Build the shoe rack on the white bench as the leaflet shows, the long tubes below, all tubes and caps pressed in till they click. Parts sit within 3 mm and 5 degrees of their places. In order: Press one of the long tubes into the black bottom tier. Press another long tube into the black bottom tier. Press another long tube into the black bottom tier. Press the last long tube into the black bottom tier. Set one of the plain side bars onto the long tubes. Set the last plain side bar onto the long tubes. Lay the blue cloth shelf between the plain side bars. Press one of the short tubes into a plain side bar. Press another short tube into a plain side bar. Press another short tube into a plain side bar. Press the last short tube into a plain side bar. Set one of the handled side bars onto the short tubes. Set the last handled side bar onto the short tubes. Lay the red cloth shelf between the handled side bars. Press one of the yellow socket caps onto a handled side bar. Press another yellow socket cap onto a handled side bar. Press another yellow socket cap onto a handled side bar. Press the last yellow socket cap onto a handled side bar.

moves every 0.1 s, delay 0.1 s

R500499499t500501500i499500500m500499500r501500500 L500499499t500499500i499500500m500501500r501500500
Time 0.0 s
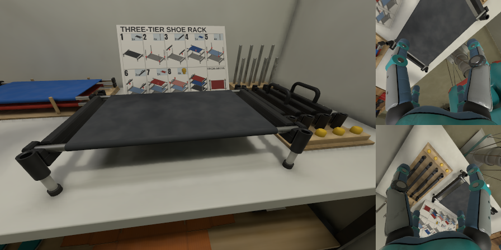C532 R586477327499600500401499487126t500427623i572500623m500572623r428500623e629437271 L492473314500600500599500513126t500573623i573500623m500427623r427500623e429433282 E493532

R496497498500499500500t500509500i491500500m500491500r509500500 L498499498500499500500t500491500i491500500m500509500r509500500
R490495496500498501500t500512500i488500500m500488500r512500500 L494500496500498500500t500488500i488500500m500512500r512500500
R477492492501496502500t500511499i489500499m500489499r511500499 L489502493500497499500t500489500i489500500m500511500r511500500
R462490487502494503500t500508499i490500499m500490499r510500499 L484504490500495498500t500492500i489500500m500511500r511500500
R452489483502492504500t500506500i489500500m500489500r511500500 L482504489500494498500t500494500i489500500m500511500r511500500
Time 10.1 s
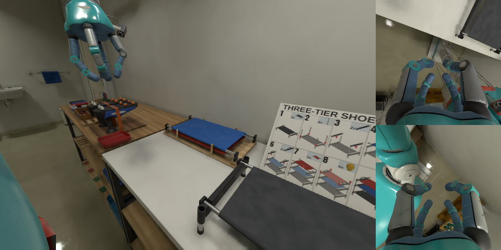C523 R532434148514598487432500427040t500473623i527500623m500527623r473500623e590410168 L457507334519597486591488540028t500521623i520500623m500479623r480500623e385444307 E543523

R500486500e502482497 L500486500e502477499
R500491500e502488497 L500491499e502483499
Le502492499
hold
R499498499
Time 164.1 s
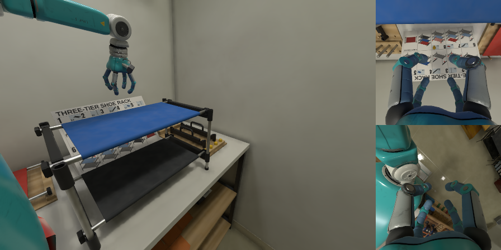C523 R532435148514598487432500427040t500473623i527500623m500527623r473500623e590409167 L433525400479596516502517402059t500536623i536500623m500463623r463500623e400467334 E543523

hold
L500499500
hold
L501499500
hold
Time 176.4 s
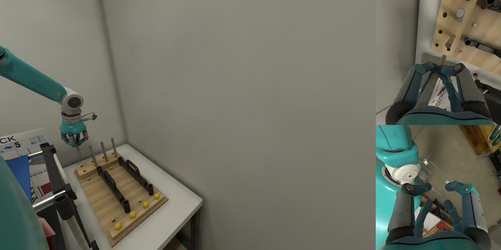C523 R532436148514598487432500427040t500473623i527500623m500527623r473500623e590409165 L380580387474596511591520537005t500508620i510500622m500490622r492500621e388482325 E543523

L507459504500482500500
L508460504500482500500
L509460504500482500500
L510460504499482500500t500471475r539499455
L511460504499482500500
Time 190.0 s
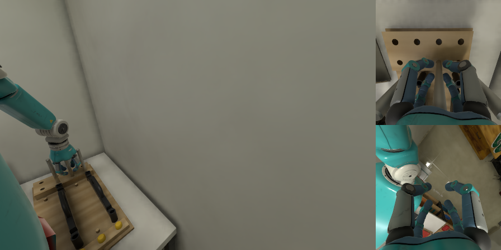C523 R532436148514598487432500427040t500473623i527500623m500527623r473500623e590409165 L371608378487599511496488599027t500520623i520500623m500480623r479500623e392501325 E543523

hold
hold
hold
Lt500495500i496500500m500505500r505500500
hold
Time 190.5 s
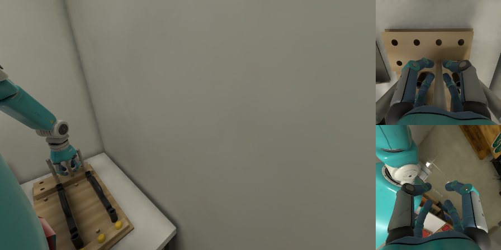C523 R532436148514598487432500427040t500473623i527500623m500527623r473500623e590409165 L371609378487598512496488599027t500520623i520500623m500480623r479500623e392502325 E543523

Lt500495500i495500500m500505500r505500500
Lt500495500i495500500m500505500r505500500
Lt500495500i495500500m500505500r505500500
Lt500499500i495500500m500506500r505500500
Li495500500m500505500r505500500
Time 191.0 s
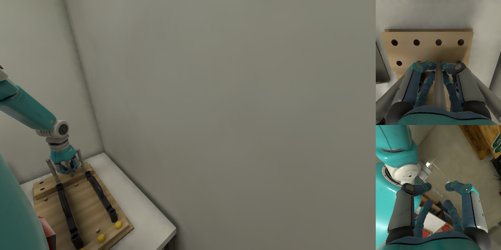C523 R532436148514598487432500427040t500473623i527500623m500527623r473500623e590409165 L371609378487598512496487599012t500514624i513500623m500488624r487500623e392502325 E543523

Lt500492496i492500495m500509495r509500495
Lt500480488i476500483m500524482r524500482
Lt500471479i465500468m500534468r535500468
L500501499t500471477i464500466m500534467r534500467
Lt500470476i464500465m500534467r534500467
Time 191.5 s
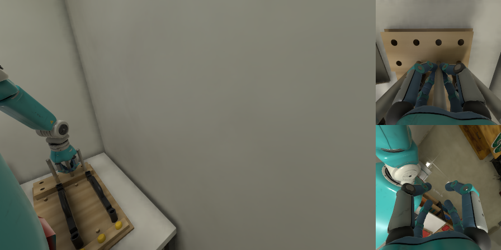C523 R532436148514598487432500427040t500473623i527500623m500527623r473500623e590409165 L371609378487598512496488599005t500512623i511500622m500493621r492500621e392502325 E543523

hold
Li463500464r534500467
hold
L500497499
L500491499
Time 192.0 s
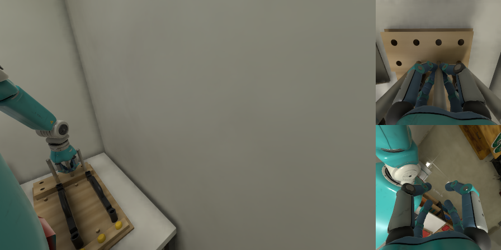C523 R532436148514598487432500427040t500473623i527500623m500527623r473500623e590409165 L371609378487599512496488599005t500512623i511500622m500493621r492500621e392502325 E543523

L500481500t500472478i465500468m500531471r532500471
L500470500t500477484i471501477m500525480r526501480
L501460501500501500500m500524481r525501480
L503454501500503500500i471501477r525501480
L504450500499503500500i471501477r526501480
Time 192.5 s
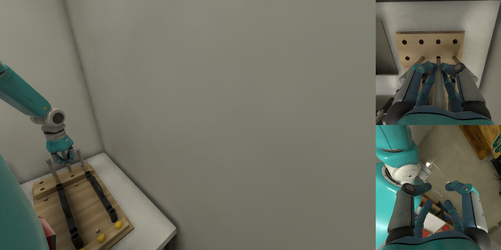C523 R532436148514598487432500427040t500473623i527500623m500527623r473500623e590409165 L371594378487598512497487599006t500512623i511500622m500492621r492500621e389489326 E543523

L506449499499503500500
L509449500499503500500
L511451500499503501500
L513451500500503501500
L515452500500503501500
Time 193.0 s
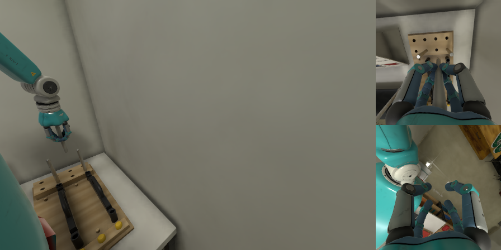C523 R532436148514598487432500427040t500473623i527500623m500527623r473500623e590409165 L376567378487598512503489599006t500512623i511500622m500492621r492500622e388464323 E543523

L516452500499503501500
L518452499499503501500
L520454499499503502500
L521454499499503502500i471501477m501524482r525501481e502477485
L523455499498503502500i471501477m501524482r525501481e502480485
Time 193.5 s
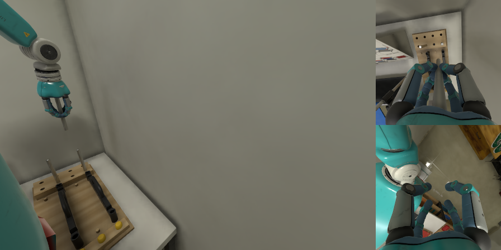C523 R532436148514598487432500427040t500473623i527500623m500527623r473500623e590409165 L387539377484598512510490599006t500512623i511500622m500492621r492500622e390443314 E543523

L524455499498503502500i471501477m501524482r525501481
L523460499499502502500i471501477m501524482r525501481
L521469499499502501500i471501477m501524482r525501481
L514480499499502501500i471501477m501524482r525501481
L506490501i471501477m501524482r525501481
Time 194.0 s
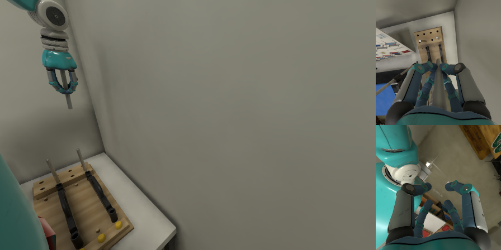C523 R532435148514598487432500427040t500473623i527500623m500527623r473500623e590409165 L397521377481598510514492599006t500512623i511500622m500492621r492500622e392436309 E543523

Li471501477m501524482r525502481
Li471501477m501524482r525502481
Li471502477m501524482r525502481
Li471502476m501524482r525502481
Li471502476m502524482r525502481
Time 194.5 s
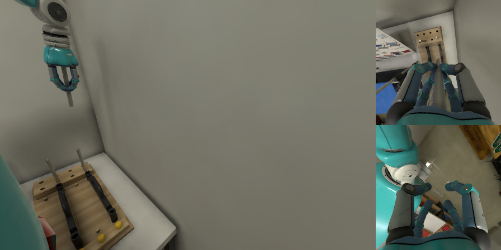C523 R532435148514598487432500427040t500473623i527500623m500527623r473500623e590409165 L398520377481598510515493599006t500512623i511500622m500492621r492500622e392435309 E543523

L499500499i471502476m502524482r525502481
Lt500476483i471502476m502524482r525502481
Li471502476m502524482r525502481
Li471502476m502524482r525502481
Li471502476m502523482r525502481
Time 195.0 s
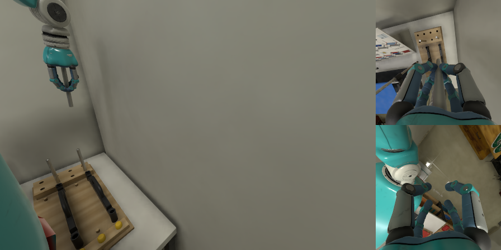C523 R532435148514598487432500427040t500473623i527500623m500527623r473500623e590409165 L398520377481598510515493599006t500512623i511500622m500492621r492500622e392435309 E543523

Li471502476m502523482r525502481
Li471502476m502523483r525502481 B495500499
Li471502476m502523483r525502481 B486500499
Li471502476m502523483r525502481 B477500499
L496498496i471502476m502523483r525502481 B468500499
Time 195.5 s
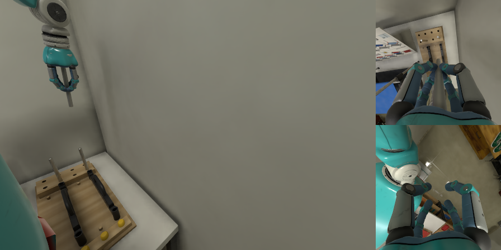C523 R532435148514598486432499427040t500473623i527500623m500527623r473500623e590409164 L398520377481598510515493599006t500512623i511500622m500492621r492500622e391435308 E543523

Lt501476483i471502476m502523483r525502481 B459500499
Lt501476483i471502476m502523483r525502481 B451500499
Lt501476483i471502476m502523483r525502481 B445500499
Lt501476483i471502476m502523483r525502482 B440500499
Lt501476483i470502476m502523483r525502482 B436500499
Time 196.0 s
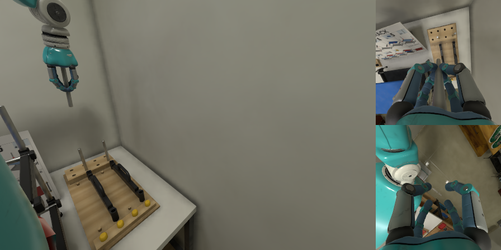C523 R532435148514598487432500427040t500473623i527500623m500527623r473500623e590409165 L398520377481598510515493599006t500512623i511500622m500492621r492500622e392435308 E543523

Li470502475m502523483r525502481 B433500499
Li471502475m502523483r525502481 B432500499
Lt501476483i471502476m502523484r525502482 B433500499
Lt501476483i471502476m502523484r525502482 B434500500
Lt501476483i471502476m502523484r525502482 B438500500
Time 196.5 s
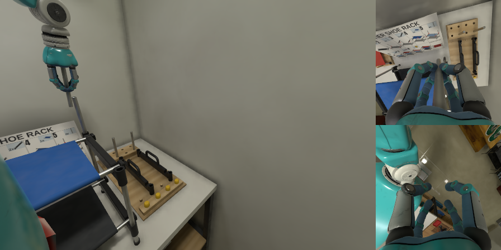C523 R532436148514598487432500427040t500473623i527500623m500527623r473500623e593409168 L398520377481598510515493599006t500512623i511500622m500492622r491500622e395435312 E543523

Lt501476483i471502476m502523484r524502482 B443500500
Lt501476483i471502476m502523484r524502482 B449500500
Lt501476483i471502476m502522484r524502482 B456500500
Lt501476483i471502476m502522484r524502482 B465500500
Lt501476483i471502476m502522484r524503482 B474500500
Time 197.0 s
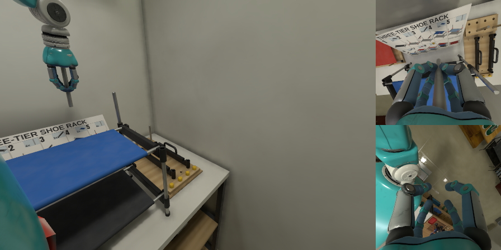C523 R532436148514598487432500427040t500473623i527500623m500527623r473500623e592409167 L398520377481598510515492599006t500512623i511500622m500492622r491500622e394435311 E543523

Lt501476483i471502476m502522484r524503482 B484500500
Lt501476483i471502476m502522484r524503482
Lt501476483i471502476m502522484r524503482
Lt501476482i471502475m503522484r524503482
Lt501476482i471502475m503522484r524503482
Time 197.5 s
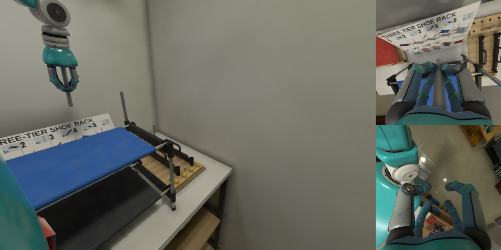C523 R532435148514598487432500427040t500473623i527500623m500527623r473500623e590409165 L398520377481598510515493599006t500512623i511500622m500492622r491500622e392435308 E543523

Lt501476482i471502475m503522484r524503482
Lt501476482i470502475m503523484r524503482
Lt501475482i470502475m503523484r525503482
Lt501475482i470502474m503523483r525503481
Li470502474m503523483r525503481
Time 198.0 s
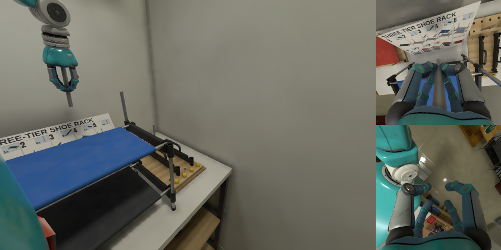C523 R532435148514598487432500427040t500473623i527500623m500527623r473500623e590409165 L398520377481598510515493599006t500511623i511500622m500492622r491500622e392435309 E543523

Lt501475482i470502475m503523484r525503482
L501499499t501475482i470502475m503523484r525503482
L508500498500502500500t501475482i470502475m503523484r524503482
L517502496500506500500t501475482i470502475m503522484r524503482
L531504493500510499500t501475482i470502475m503522484r524503482
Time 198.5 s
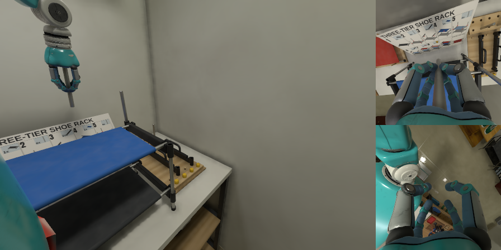C523 R532435148514598487432500427040t500473623i527500623m500527623r473500623e591409165 L400521376481598511517493598006t500511623i511500622m500492622r491500622e392435309 E543523

L542506490501513498500t501475482i470502475m503522484r524503482
L548507488501514498500t501475482i470502474m503522484r524503482
L548507488500514498500t501475482i470502474m503522484r524503482
L548507487500515498500t501475482i470502474m503522484r524503482
L548507487500515498500t501475482i470502474m503522484r524503482
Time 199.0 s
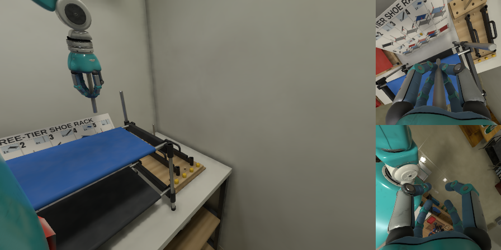C523 R532435148514598487432500427040t500473623i527500623m500527623r473500623e590409165 L424525371487598515541491591006t500511623i511500622m500492622r491500622e393437311 E543523

L547505486500515498500t501475482i470502474m503522484r524503482
L547503485500514498500t501475481i470502474m503522484r524503482
L547502483500514498500t501475481i470502474m503522484r524503482
L546501482500515498500t501475481i470502474m503522484r524503482
L546500480500515498500t501475481i469502474m503522484r524503482
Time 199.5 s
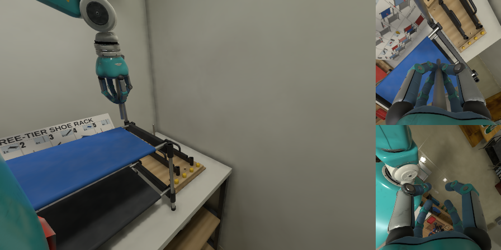C523 R532435148514598487432500427040t500473623i527500623m500527623r473500623e590409165 L453528361496598518567489574006t500511623i511500622m500492622r491500622e392454323 E543523

L545499479500514499500t501475481i469502474m503522484r524503482
L545499479499514499500t501475481i469502474m503522484r524503482e521547528
L546501479499515498500t501475481i469502473m503522484r524503482
L545504479500515498500t501475481i469502473m503522484r524503482
L542506479500514498500t501475481i469502473m503522484r524503482
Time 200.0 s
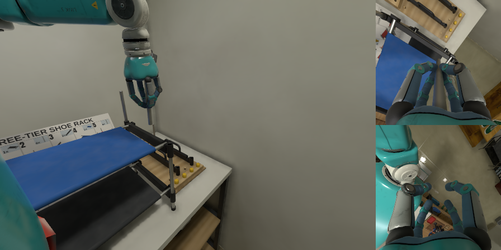C523 R532435148514598487432500427040t500473623i527500623m500527623r473500623e590409165 L476528351503598518583488555006t500511623i511500622m500492622r491500622e400474335 E543523

L531508483499511499500t501475481i469502473m503522484r524503482
L518511489499507500500t501475481i469502473m503522484r524503482
L508511495500504499500t501475481i469502473m503522484r524503482
L502509498500502499500t501475481i469502473m503522484r524503482
L500506499t501475481i469502473m503522484r524503482
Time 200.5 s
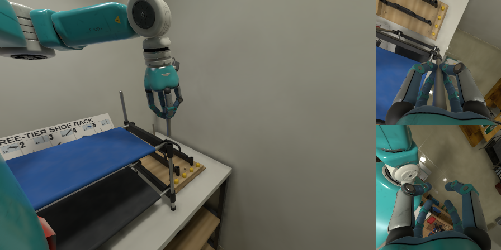C523 R532435148514598487432500427040t500473623i527500623m500527623r473500623e590409165 L488534345507598517590487541006t500511623i511500622m500492622r491500622e412487341 E543523

L500502500t501475481i469502473m503522485r524503482
L500500500t501475481i469502473m503522485r524503482
Lt501475481i469502473m503522485r524503482
Lt501475481i469502473m503522485r524503482
Lt501475481i469502473m503522485r524503482
Lt501475481i469502473m503522485r524503482
Lt501475481i469502473m503522485r524503482
Lt501475481i469502473m503522485r524503482
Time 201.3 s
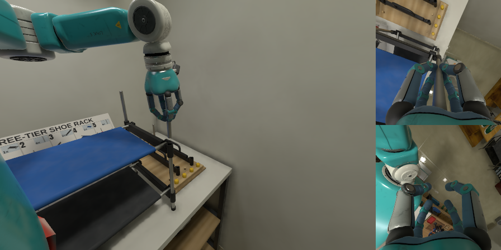C523 R532435148514598487432500427040t500473623i527500623m500527623r473500623e590409165 L488535345507598516590487541006t500511623i511500622m500492622r491500622e412488341 E543523

L499498499t501475481i469502473m503522485r524503483
Lt501475481i469502473m503522485r524503483
Lt501475481i469502473m503521485r524503483
Lt501475481i469502473m503521485r524503483
Lt501475481i469502473m503521485r524503483
L500501498t501475481i469502473m503521485r524503483
L500504495501500501500t501475481i469502473m503521486r524503483
L500506495t501475481i469502473m503521486r524503483
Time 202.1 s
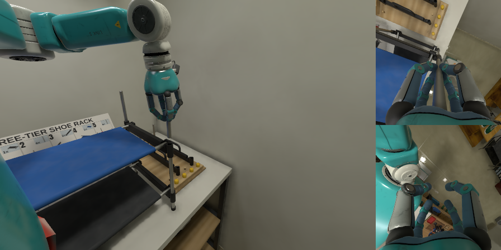C523 R532435148514598487432500427040t500473623i527500623m500527623r473500623e590409165 L488535344507598516590487541006t500511623i511500622m500492622r491500622e412488341 E543523

L500505497501500500500t501475481i469502473m503521486r524503483
L500505499t501475481i469502473m503521486r524503483
L499506499t501475481i469502473m503521486r524503483
L499506500t501475481i469503473m503521486r524503483
L500505500t501475481i469503473m503521486r524503483
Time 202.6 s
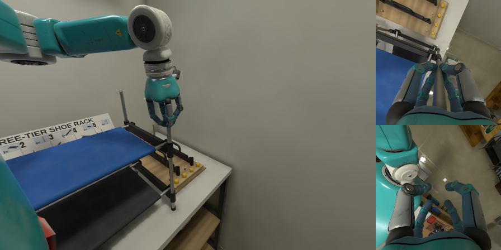C523 R532435148514598487432500427040t500473623i527500623m500527623r473500623e590409165 L488540343506598518590487541006t500511623i511500622m500492622r491500622e412490341 E543523

L500503500t501475481i469503473m503521486r523503483
Lt501475481i469503473m503521486r523503483
Lt501475481i469503473m503521486r523503483
Lt501474481i469503473m503521486r524503483
Lt501474481i469503473m504521486r524503483
L500501499t501474481i469503473m504521486r523503483
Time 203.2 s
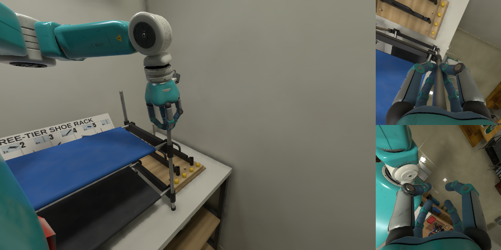C523 R532435148514598487432500427040t500473623i527500623m500527623r473500623e590409165 L488541343506598518590487541006t500511623i511500622m500492622r491500622e412491341 E543523

L500506499t501475481i469503473m504521486r523503483
L499509500t501475481i469503473m504521486r523503483
L499510500t501475481i469503473m504521486r523503483
L499510499t501474480i469503472m504521486r523503483
L499511499t501474480i469503472m504521486r523503483
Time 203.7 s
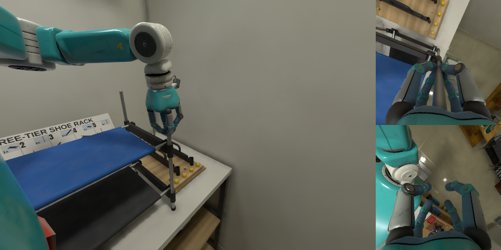C523 R532435148514598487432500427040t500473623i527500623m500527623r473500623e590409165 L488545343507598518590486541006t500511623i510500622m500492622r491500622e412493340 E543523

L499513500t501472477i466502467m503525481r527503478
L499512500t500472479i465500469m500533468r534500468
Lt500470475i463500463m500536462r536500463
Lt500469474i462500462m500536462r536500462
Li462500461
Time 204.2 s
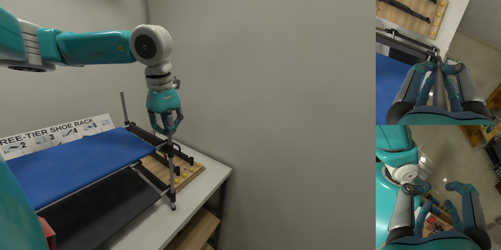C523 R532436148514598487432500427040t500473623i527500623m500527623r473500623e591409166 L488545343507598518590486541005t500511622i510500622m500493621r492500621e412493341 E543523

L499510500t500479486i473500479m500525479r526500479
L499506500t500496498i494500497m500505497r505500497
L499502500t500501500i501500500m500499500r499500500
L499499500t500502500i502500500m500498500r498500500
L499497500t500503500i503500500m500497500r497500500
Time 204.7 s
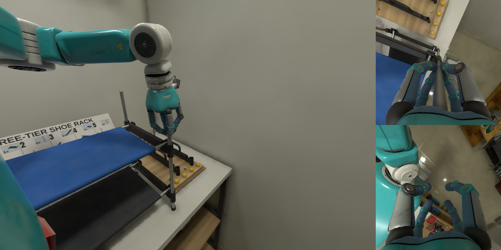C523 R532435148514598487432500427040t500473623i527500623m500527623r473500623e590409165 L488545343507598518590486541009t500514623i513500623m500491622r490500622e412493340 E543523

Lt500505499i505500500m500493500r493500500
L500498500t500507499i507500500m500491501r491500500
Lt500504500m500492501r493500501
Lm500494501r495500501
L500497500i502500501m500497501
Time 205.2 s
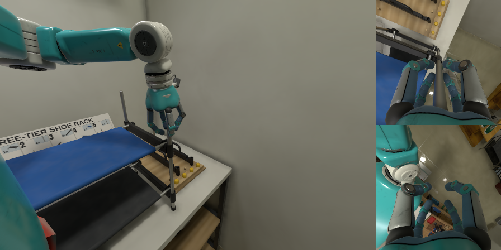C523 R532435148514598487432500427040t500473623i527500623m500527623r473500623e590409165 L488544343506598518590487541025t500521623i519500622m500482622r481500622e412493340 E543523

L500491499
L499482499
L499472500
L500463500
L500455500
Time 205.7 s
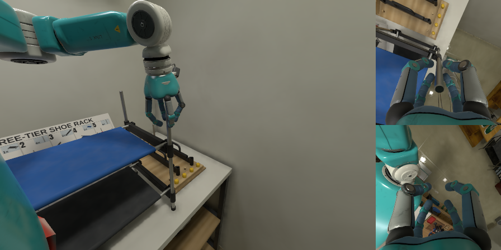C523 R532435148514598487432500427040t500473623i527500623m500527623r473500623e590409165 L488533343506598518590487541027t500520623i521500623m500480623r480500623e413487341 E543523

L497453501500499500500
L490457504500496501500
L480465507500493503500
L468473512501491504500
L459479515502490505500
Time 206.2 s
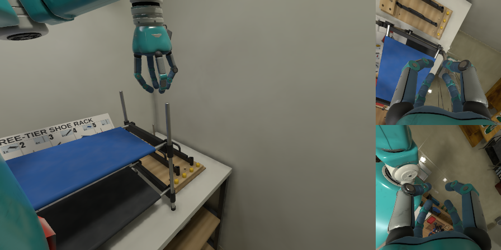C523 R532435148514598487432500427040t500473623i527500623m500527623r473500623e590409165 L482513345502598518587489548027t500520623i521500623m500480623r480500623e411477341 E543523

L454483517502490506500
L454487517502490506500
L454490517502490506500
L454492517503491506500
L453493518503491506500
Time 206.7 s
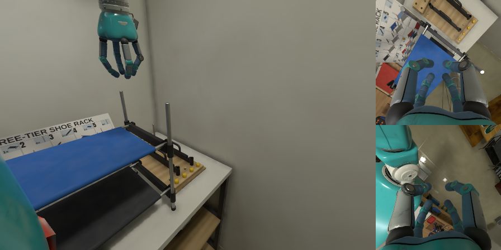C523 R532435148514598487432500427040t500473623i527500623m500527623r473500623e590409165 L454506356487597522576496564027t500520623i521500623m500480623r480500623e392451322 E543523

L453495518503490506500e494461467
L453496518504490506500e497473473
L456497517504491506500
L463498514503492505500
L474498509502495503500
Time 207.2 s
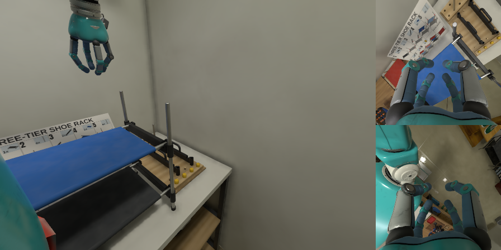C523 R532435148514598487432500427040t500473623i527500623m500527623r473500623e590409165 L432504365474594524565499576027t500520623i521500623m500480623r480500623e391437309 E543523

L487498504501498501500
hold
hold
hold
hold
